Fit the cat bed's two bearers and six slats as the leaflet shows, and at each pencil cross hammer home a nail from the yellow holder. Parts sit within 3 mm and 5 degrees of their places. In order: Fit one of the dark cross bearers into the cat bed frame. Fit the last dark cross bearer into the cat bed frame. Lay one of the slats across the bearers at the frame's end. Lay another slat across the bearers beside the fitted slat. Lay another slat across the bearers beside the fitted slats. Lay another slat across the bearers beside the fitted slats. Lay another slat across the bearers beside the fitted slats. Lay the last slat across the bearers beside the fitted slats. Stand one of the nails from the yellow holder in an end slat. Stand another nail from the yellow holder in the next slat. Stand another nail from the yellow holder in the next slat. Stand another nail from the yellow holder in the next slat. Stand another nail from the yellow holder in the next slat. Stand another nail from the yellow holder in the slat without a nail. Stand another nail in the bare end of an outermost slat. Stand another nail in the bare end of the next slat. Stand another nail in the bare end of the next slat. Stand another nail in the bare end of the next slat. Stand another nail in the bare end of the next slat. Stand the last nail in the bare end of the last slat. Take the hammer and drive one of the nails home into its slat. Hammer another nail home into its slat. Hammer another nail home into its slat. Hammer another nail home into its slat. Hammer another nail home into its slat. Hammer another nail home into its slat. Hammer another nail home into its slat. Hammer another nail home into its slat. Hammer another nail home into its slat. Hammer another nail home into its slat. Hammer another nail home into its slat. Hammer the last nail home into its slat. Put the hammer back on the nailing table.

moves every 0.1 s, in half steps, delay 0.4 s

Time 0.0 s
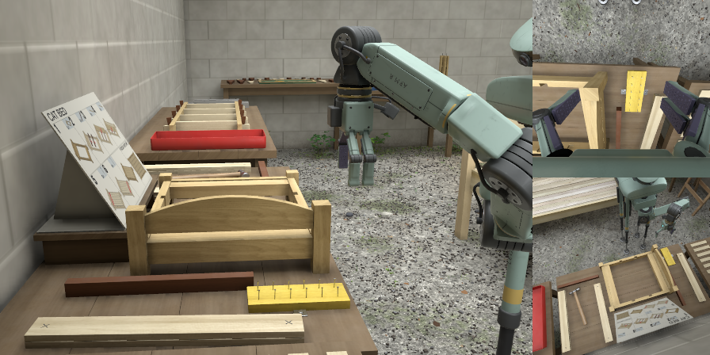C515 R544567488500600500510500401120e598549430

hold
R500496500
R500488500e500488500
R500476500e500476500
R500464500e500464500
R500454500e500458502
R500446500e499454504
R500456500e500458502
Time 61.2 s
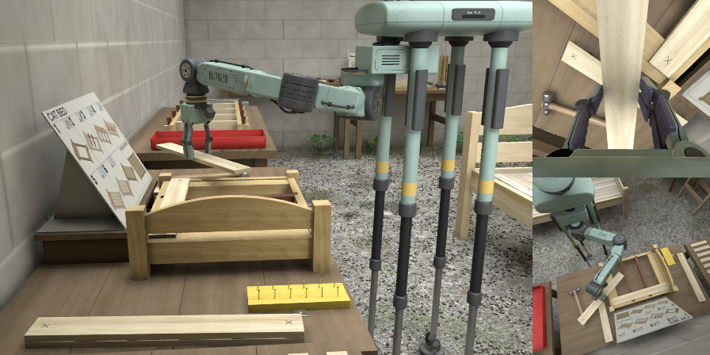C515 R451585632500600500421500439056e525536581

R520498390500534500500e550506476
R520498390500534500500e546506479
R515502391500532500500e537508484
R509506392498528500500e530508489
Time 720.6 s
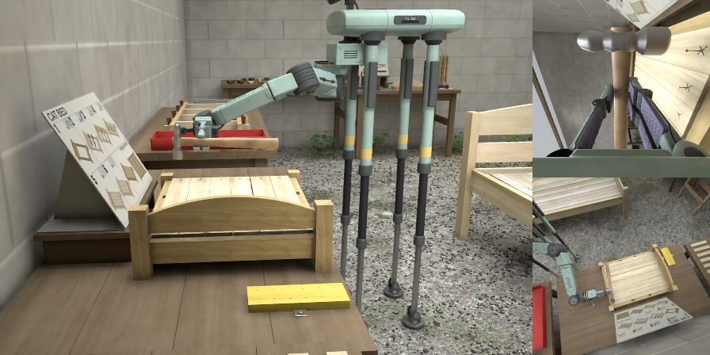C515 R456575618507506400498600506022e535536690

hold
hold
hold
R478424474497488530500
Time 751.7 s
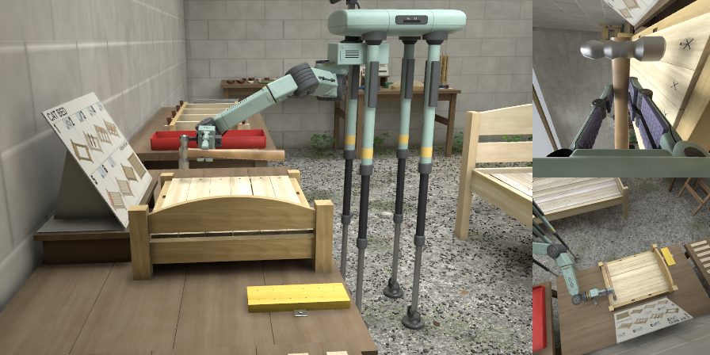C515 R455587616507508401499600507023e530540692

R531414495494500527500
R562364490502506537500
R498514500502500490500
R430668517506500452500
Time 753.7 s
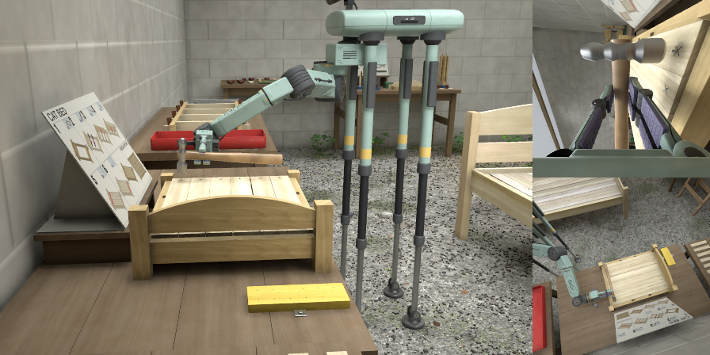C515 R459578616506506400488599505023e535534691

R539376494499502520500
R461534518503500468500
R438600522502500460500
R474562512e456534511
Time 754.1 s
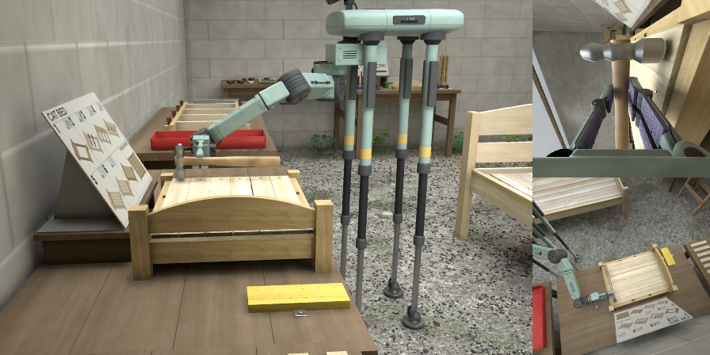C515 R455586617507506400495600506023e530539692

R504514501
R502504500500500500500
hold
hold
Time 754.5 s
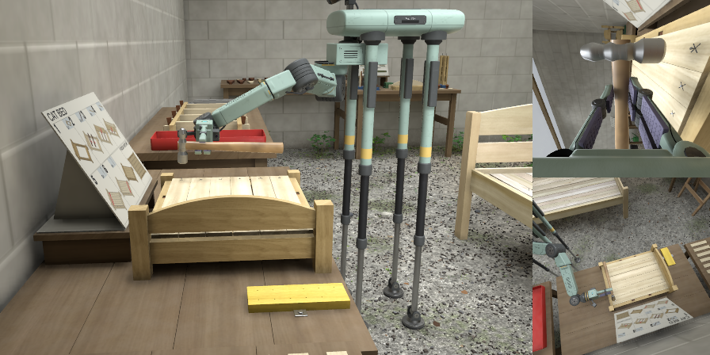C515 R455580618507507400498600507023e532534692

hold
hold
R540438480498492526500
R568400464495486544500
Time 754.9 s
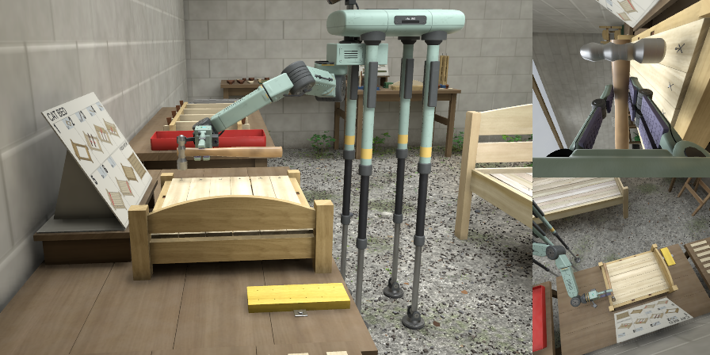C515 R456582618507507401499600507023e531535692

R526478476497488516500
R442624509503494468500
R405676527504500450500
R480530511497502491500
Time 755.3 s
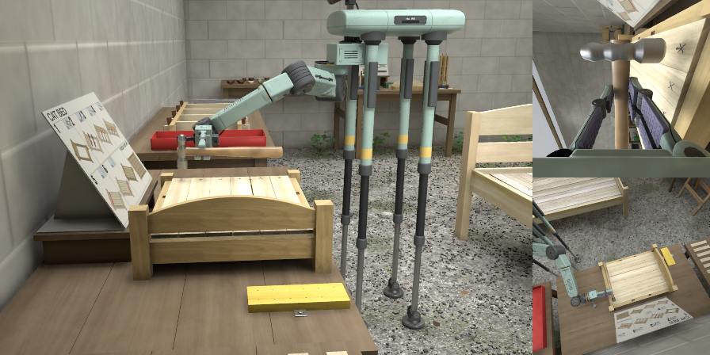C515 R457579617508507401494600507023e533534692

R562390490503506533500e592404466
R580360478500504538500e609382467
R511480496499498504500
R428634521504498460500
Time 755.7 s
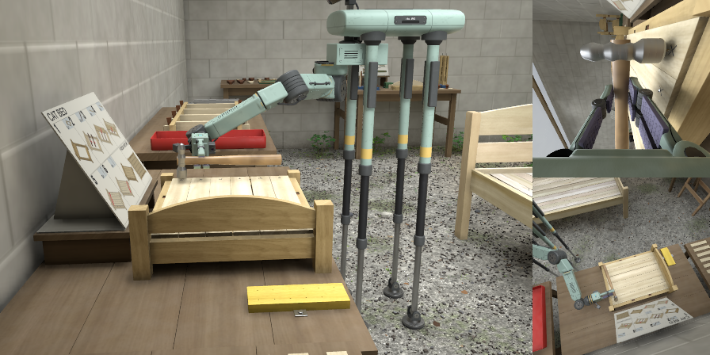C515 R454589615517503401499600503024e522546695

R415654525503500456500
R497500504498502500500
R573372487500506540500
R572374479498502536500
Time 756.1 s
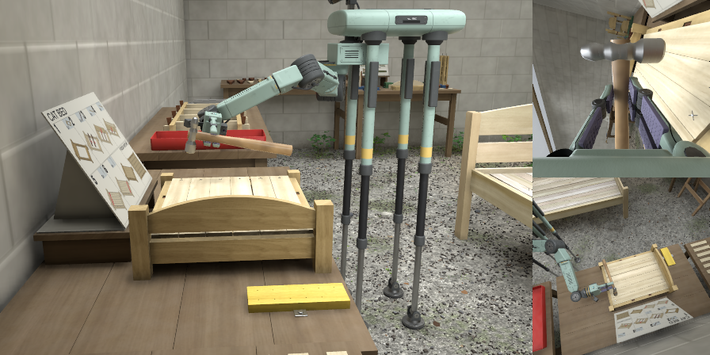C515 R463573613513508401483598506023e535532691

R491516503501502492500
R413660525508500451500
R427632523504500460500
R516462501496502512500e521464493
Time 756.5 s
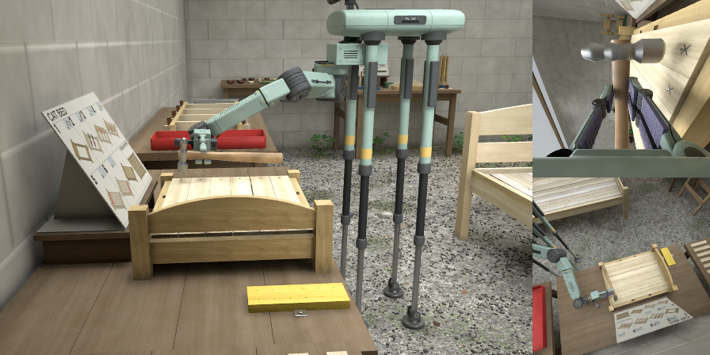C515 R460579614514506401487599505023e532536692

R582358483505508545500
R562390480500502528500
R472550508505502481500
R403680527508502447500
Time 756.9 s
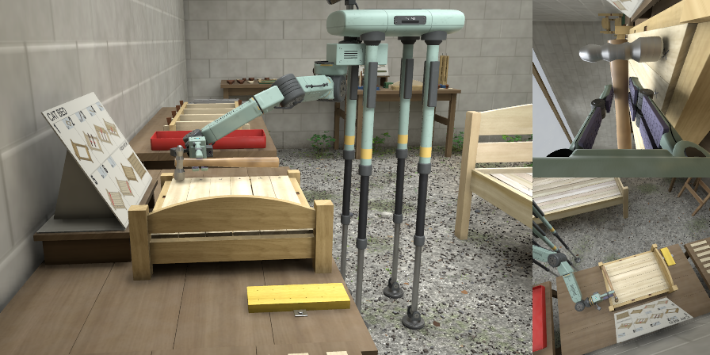C515 R453589615518502402500600502024e521547696

R445600517500500472500
R535432495495502519500
R593340478499504544500e626368459
R547416487499502518500
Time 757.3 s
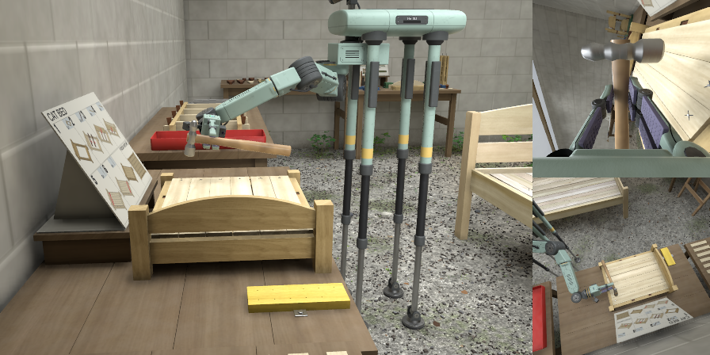C515 R461577613514508401487599506023e532535692

R458576511504500474500
R400686529508500447500
R464566512499500480500
R550404492497504530500
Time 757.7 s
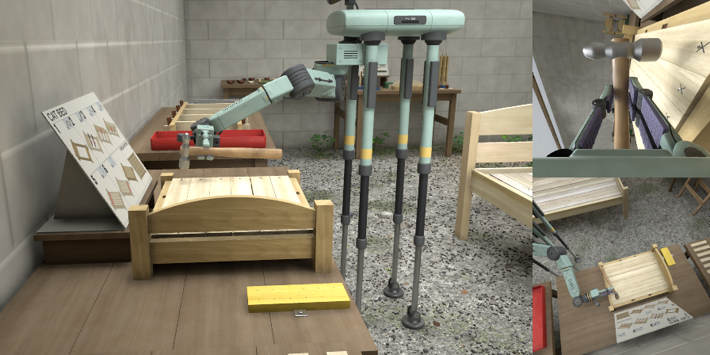C515 R462575613513507401484599505023e534534691

R589348476501504545500e622372461
R528444490498498514500
R441608517501498466500
R406676528504500450500
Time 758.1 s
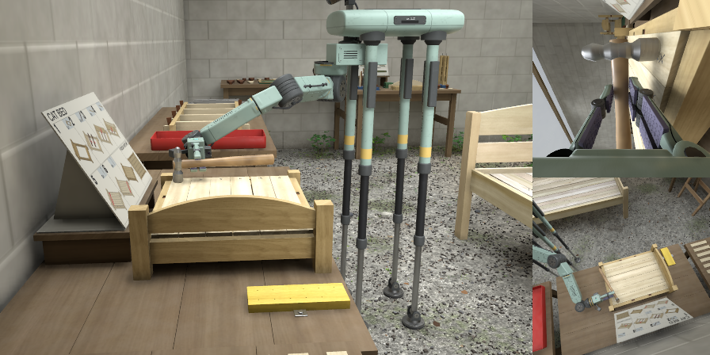C515 R453589616515504401499600504023e522546696

R480534509498502489500
R565386488501504535500
R583354475500502540500
R511480496499498504500e506488499
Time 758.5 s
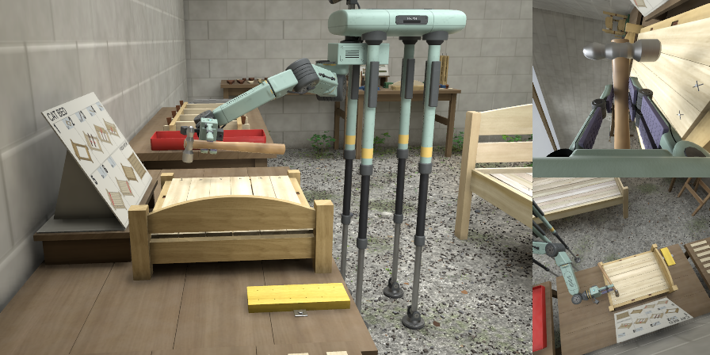C515 R459581614514508401491599507023e529538693

R426636521504498460500e395600534
R415654525503500456500e390610541
R499496504498502502500e502496498
R577370486500506538500e608392460
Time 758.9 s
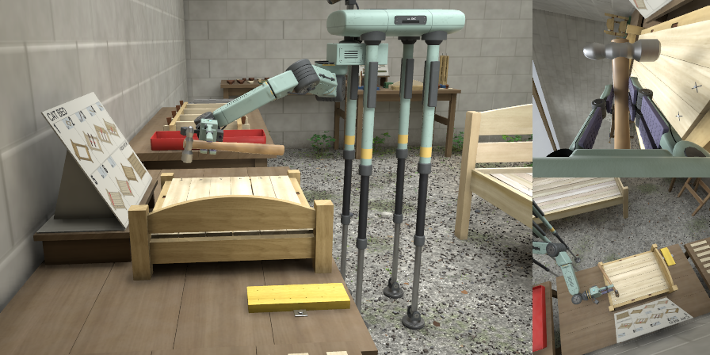C515 R464572613513508401482598505023e537531690

R572370479496502536500e598396471
R494514501501498494500
R413660523506498452500
R430630521502500464500
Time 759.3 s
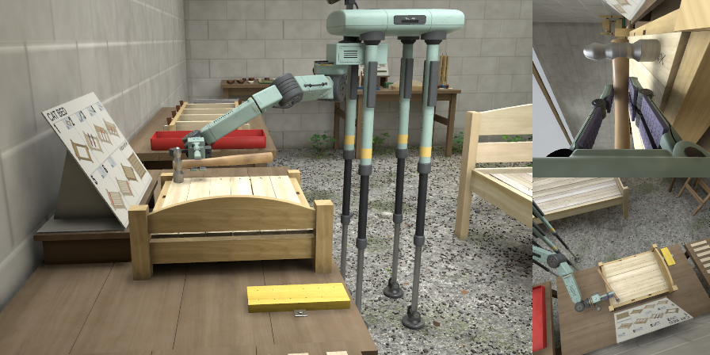C515 R454589616515506401497600506023e524544695

R518460501496502512500
R586354481501506545500
R561364483497500530500
R473494516501498482500
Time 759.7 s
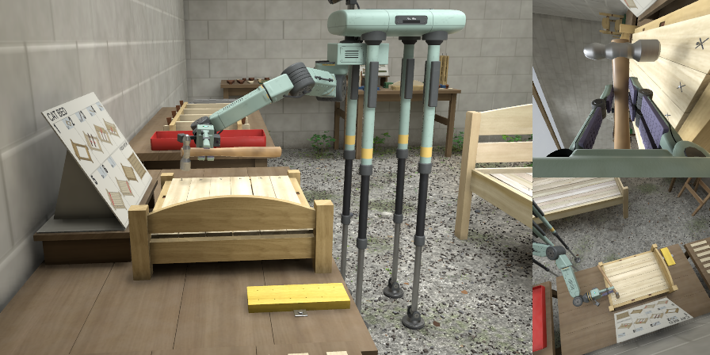C515 R456587614515508401496600508023e525541694

R422584530502500460500
R448578520500500474500
R495526503
R504504501
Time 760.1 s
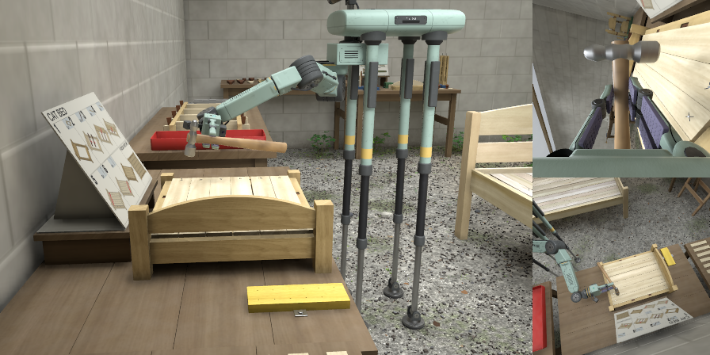C515 R465570612513508401481598505023e538530691

hold
R498502502
hold
hold
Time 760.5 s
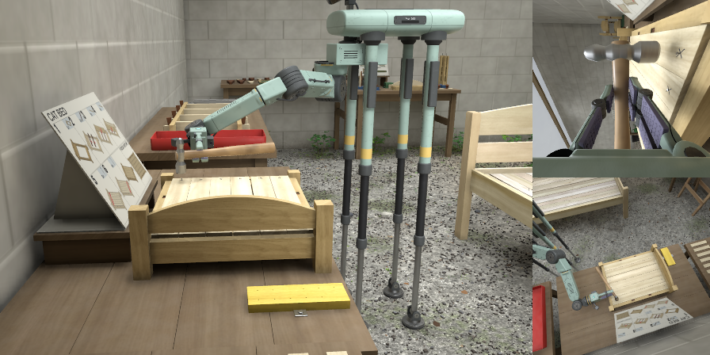C515 R455583616515507401499600507023e525539694

R500496500
R500488500
R500476500
R500460500e506472503
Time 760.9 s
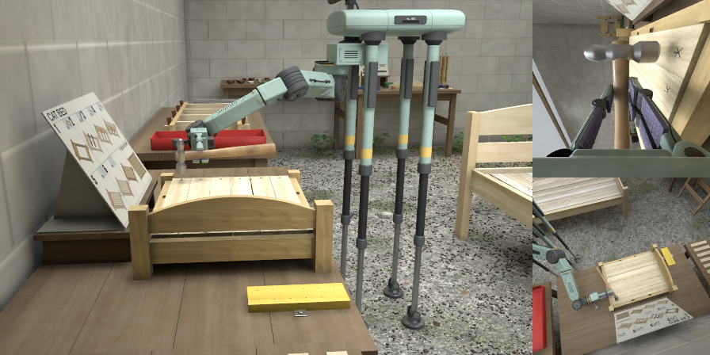C515 R455583616514507401499600507023e525540694

R500450500e505464505
R500452500
R500466502
R500482500
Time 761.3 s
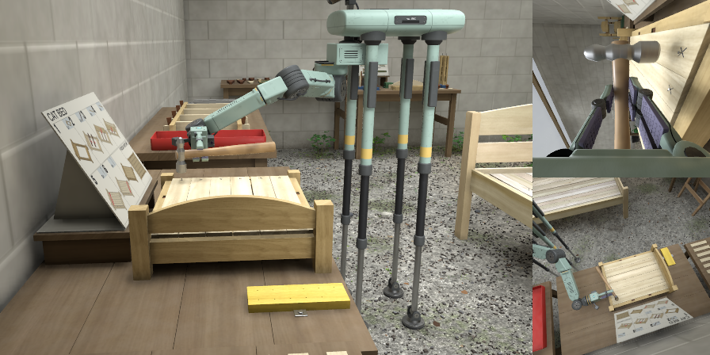C515 R455582616514507401499600507023e526538694

hold
R502498500498500500500
hold
hold
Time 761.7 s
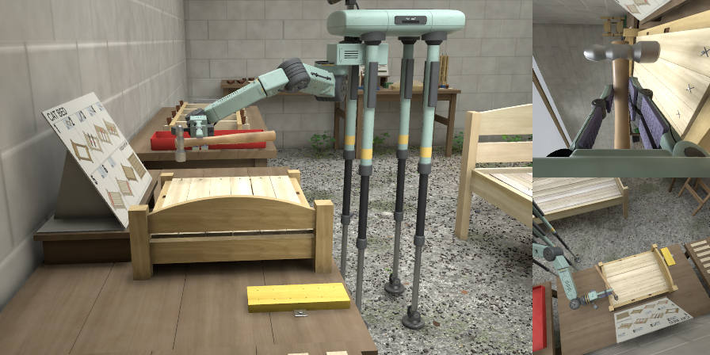C515 R455573616514508401499600507023e527533695

R500496500 B500502500
B499506500
B499511500
B499515500
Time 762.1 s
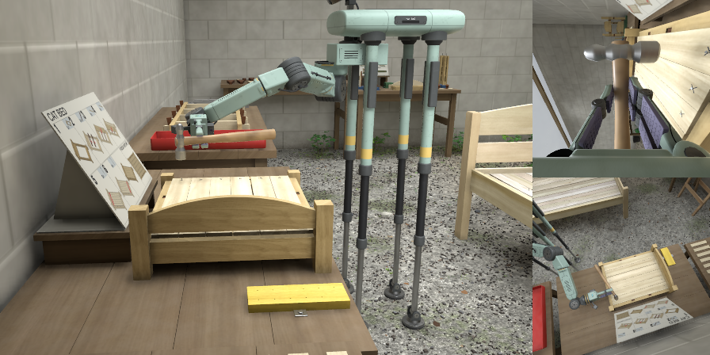C515 R455573617514507401499600507023e527532695

B499519500
B498523500
B497526500
B497529500
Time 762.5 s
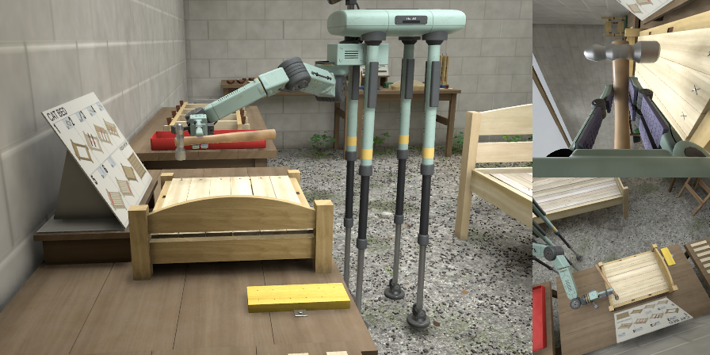C515 R455572614514507401499600507023e527532693

B497533500
B497536500
B496538500
B496541500
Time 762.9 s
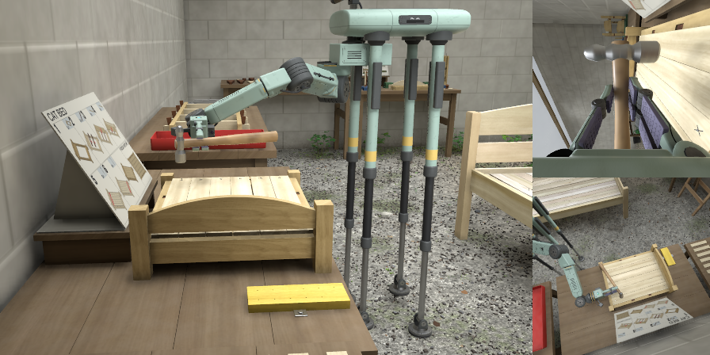C515 R456572606514507401499600507023e529532684

B496543500
B496545500
B496546500
B496546500
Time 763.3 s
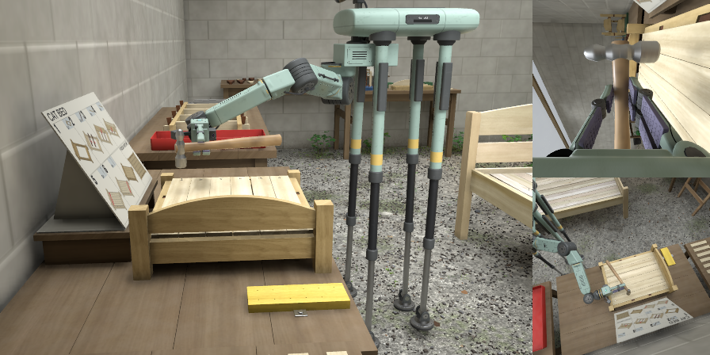C515 R459572591514507401499600507023e531532670

B496546500
B496546500
B496546500
B496545500
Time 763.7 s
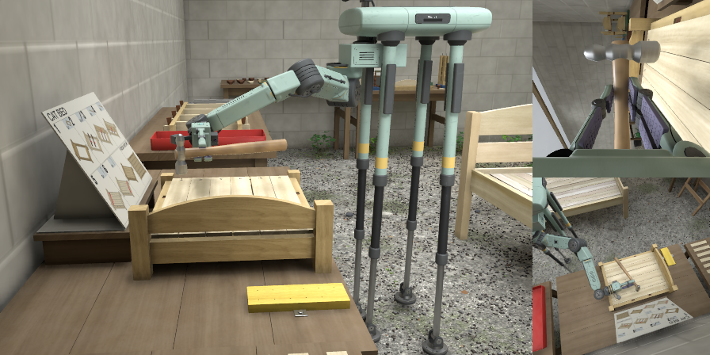C515 R462572573514507401499600507023e534532651

B496544500
B496542499
B496540500
B496538500
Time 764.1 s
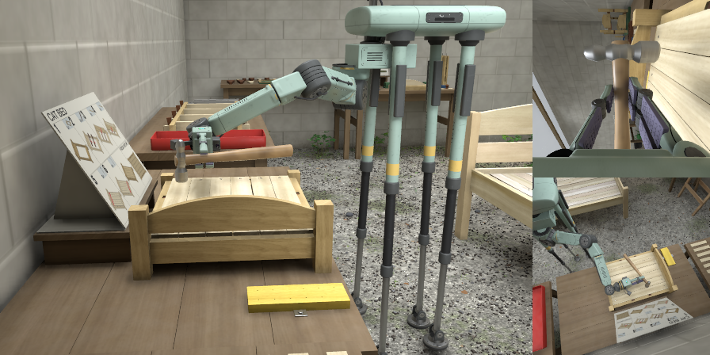C515 R465572554514507401499600507023e537532633

B497536500
B497531500
B497528500
B498524500
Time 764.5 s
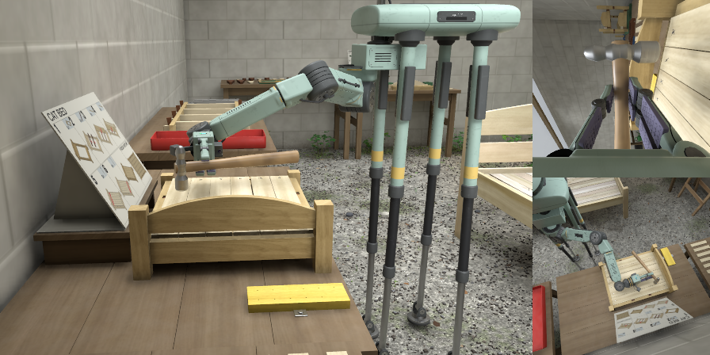C515 R468572537514507401499600507023e540532616

B498521500
B499517500
B499513500
B499509500
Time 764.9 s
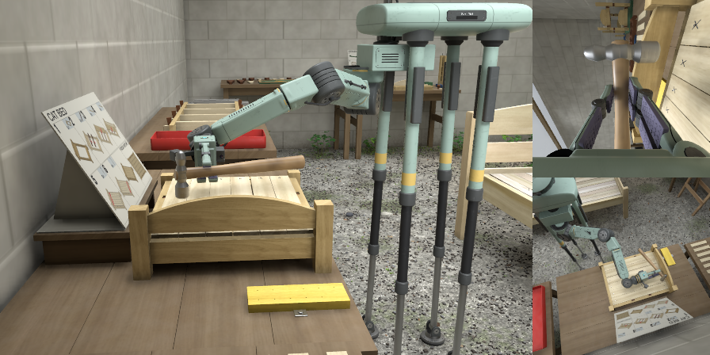C515 R470573523514507401499600507023e543532602

hold
hold
hold
hold
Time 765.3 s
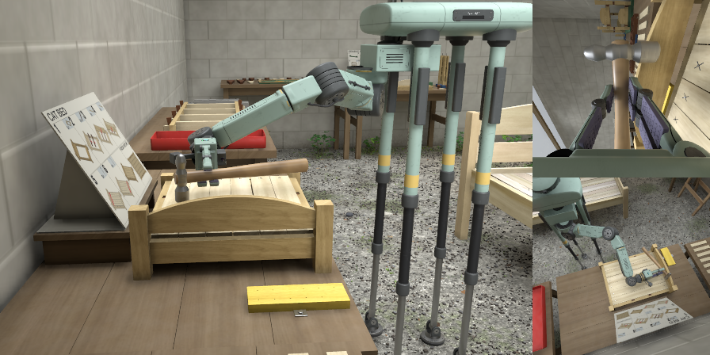C515 R471572516514507401499600507023e544532595

hold
R506504511
R512510524504500503500
R527508533515496510500
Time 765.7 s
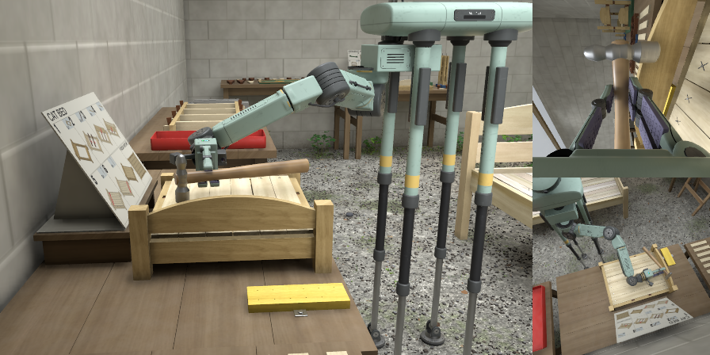C515 R472572515514507401499600507023e544532594

R545502536527492519500
R564496545539490524500
R575492550544490527500
R582490556548488530500
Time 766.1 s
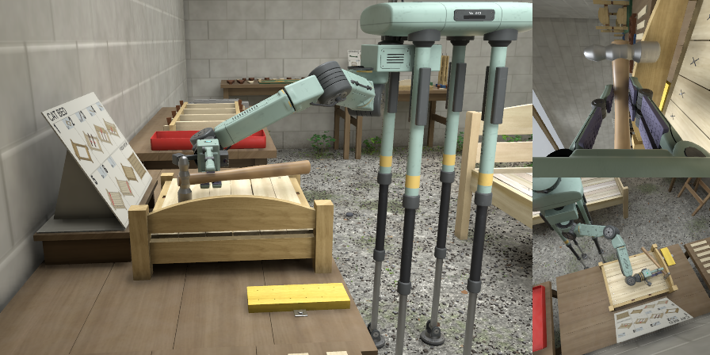C515 R473574519514509401498600509023e545532593

R582490556548486530500
R580492555548486530500e609476491
R580492555548488530500e612484496
R578494559548488530500e614496498
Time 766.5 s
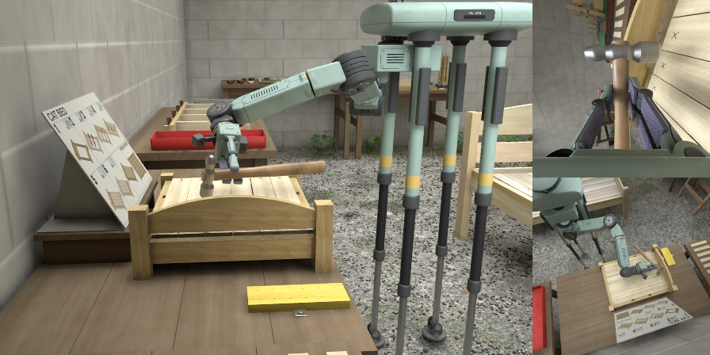C515 R486574528516539409480591536023e560524589

R569494562546486530500e601508500
R547498560538476528500e569512501
R527500557528466527500e536514500
R509504556522458526500e511512498
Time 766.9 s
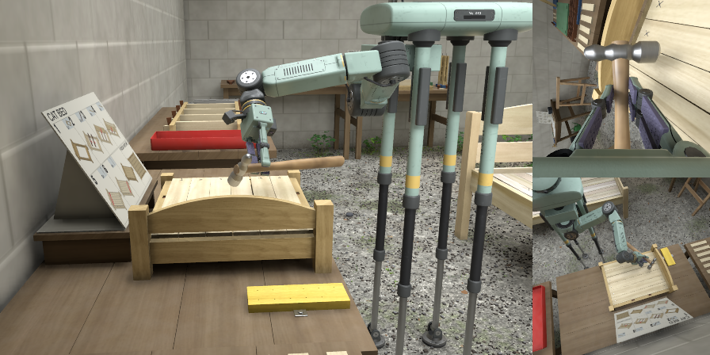C515 R503572540511569429459568560023e583518587

R501506557518452527500e501512496
R495506558516450527500e495516493
R491508557516452525500e495516493
R489508557516452525500e495512495
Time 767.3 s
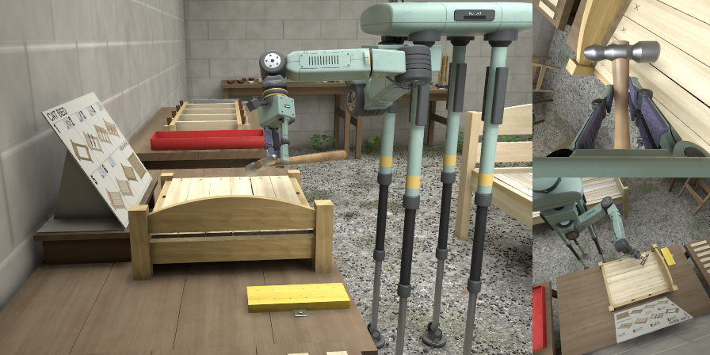C515 R512572552506586449436542564023e598520587

R489508557516452525500e497514495
R489506559516450525500e499514496
R491508557516452525500e505520495
R490512553514454525500e509522495
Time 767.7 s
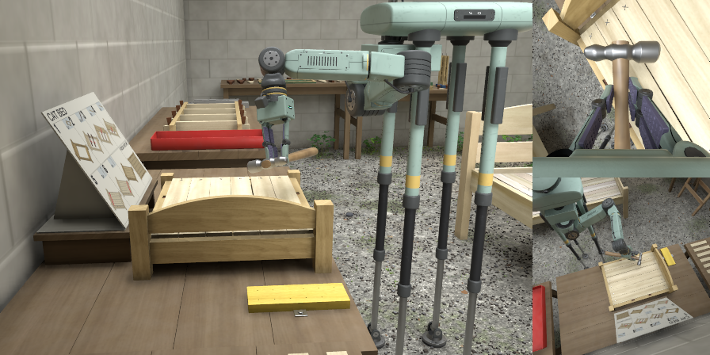C515 R510574563505592461411522540023e598523586

R493524543513460520500e511522496
R495550530510474514500e509532493
R498572514e503536492
R499574506e503538492
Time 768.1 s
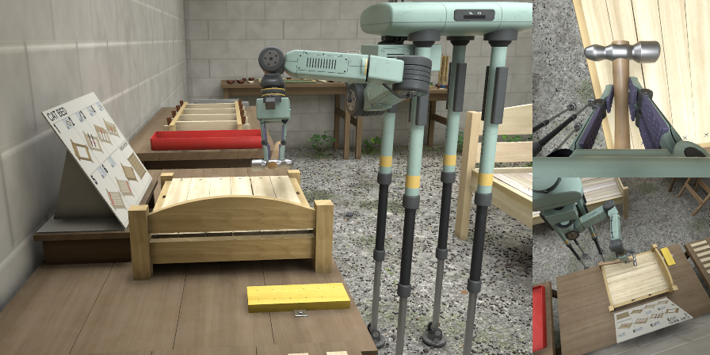C515 R508576575500596473400503508023e597527585

R500558502e503530494
R500538502e503522496
R500530500500500500522e500512498
R500516500
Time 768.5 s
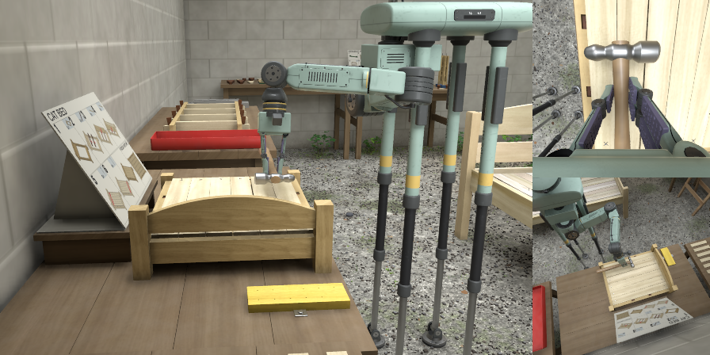C515 R507588580496598478400495492023e599533584

hold
hold
hold
hold
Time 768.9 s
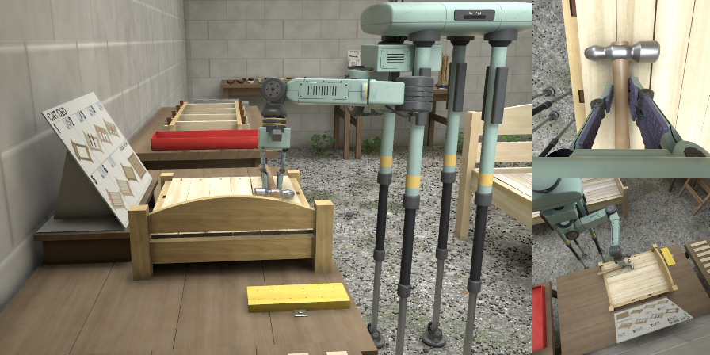C515 R507596580496598478400495492027e599538583

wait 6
R499498508509500497500
R500494514517500497500
R499492516521502495500
R500494514523502494500
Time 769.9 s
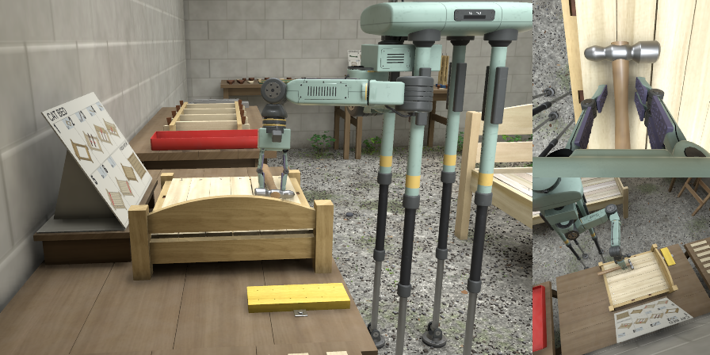C515 R507597580496598478400495492045e599538583

R498504512517500497500
R499512506
R500510502
hold
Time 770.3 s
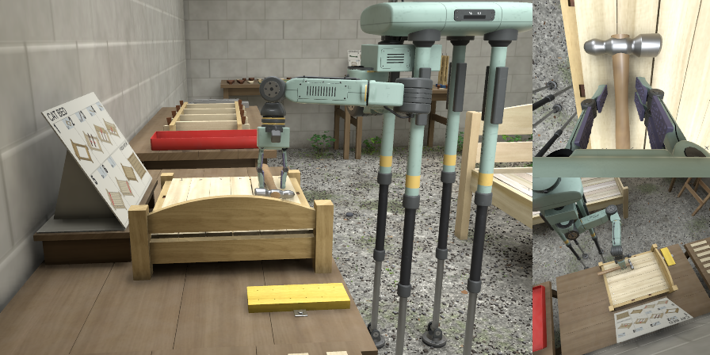C515 R507595582498599487400497492045e598539583

hold
R500500500500500498460
R500500500500500498460
R500500500500500500460
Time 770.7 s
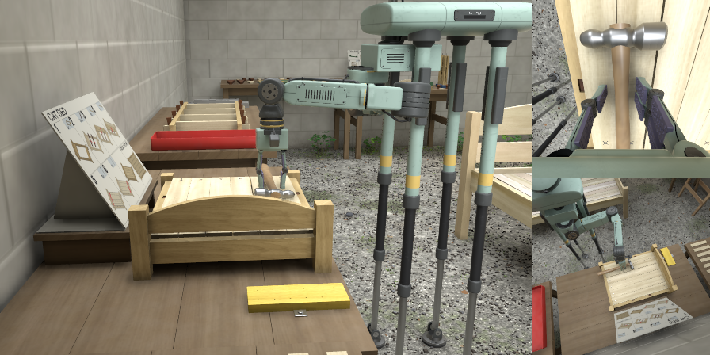C515 R507597584500600495400499492045e597541582

R500500500500500500460
R500500500500500500465
hold
hold
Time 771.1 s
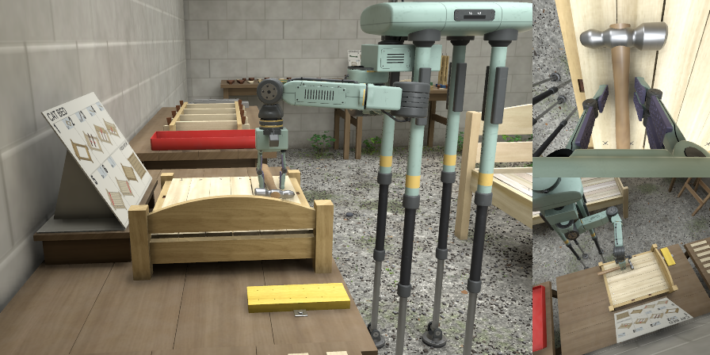C515 R507597584501600495400500492039e596541582

hold
hold
hold
hold
